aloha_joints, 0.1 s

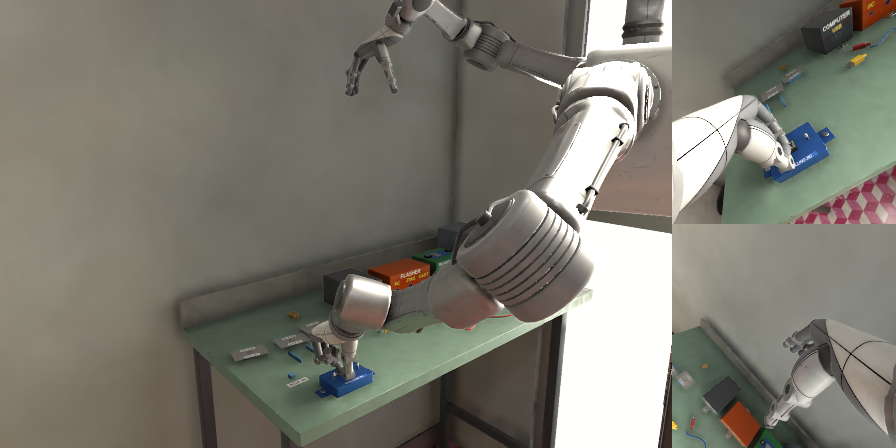R joints 102 39 -56 86 -109 99 -116, 619 11 563, 0 0 -100, 100 0 0, 104, tips 9 -10 133, 25 112 135, 7 113 135, -11 113 131. L joints -3 71 -42 114 28 -23 41, 459 391 24, 1 -13 -99, -94 33 -5, 0, tips 19 -44 122, 20 -56 124, 7 -48 71, -11 -46 63. Torso joints 852. Camera -36 1087 522, 57 -79 -23, -82 -58 -2
[-0.045, 1.239, -0.736, 1.991, 0.487, -0.409, 0.708, 0.00, 0.019, -0.044, 0.122, 0.020, -0.056, 0.124, 0.007, -0.048, 0.071, -0.011, -0.046, 0.063, 1.783, 0.686, -0.973, 1.505, -1.900, 1.727, -2.016, 1.00, 0.009, -0.010, 0.133, 0.025, 0.112, 0.135, 0.007, 0.113, 0.135, -0.011, 0.113, 0.131, 0.852]

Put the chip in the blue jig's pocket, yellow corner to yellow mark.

[-0.067, 1.277, -0.714, 2.028, 0.491, -0.410, 0.724, 0.00, 0.020, -0.050, 0.121, 0.021, -0.053, 0.122, 0.007, -0.048, 0.071, -0.011, -0.045, 0.062, 1.783, 0.688, -0.973, 1.508, -1.899, 1.729, -2.015, 1.00, 0.009, -0.010, 0.133, 0.025, 0.112, 0.135, 0.007, 0.113, 0.135, -0.011, 0.113, 0.131, 0.852]
